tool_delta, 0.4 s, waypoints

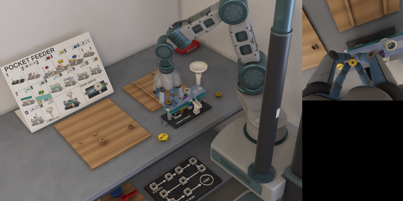R -7 1045 1297, 0 100 0, 90 0 -44, 22, tips 0 -20 158, 21 0 158, 0 21 158, -20 0 157. Base. Camera 1148, -5 62 78, 100 8 0

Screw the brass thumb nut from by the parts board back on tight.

R500499500501500570482t500511493i483500490m500483491r516500491
